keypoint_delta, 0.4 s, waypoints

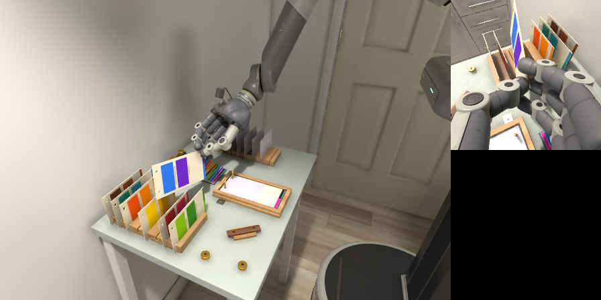R -62 433 695, -63 56 -54, -61 9 79, 0, tips 0 -7 174, 30 -2 173, 0 11 179, -30 -3 173. Base. Camera 599, 0 53 85, 100 1 0

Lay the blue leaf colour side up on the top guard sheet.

R573527520473462499484477500t500514493i500500500m500481492r500499500 B500500500
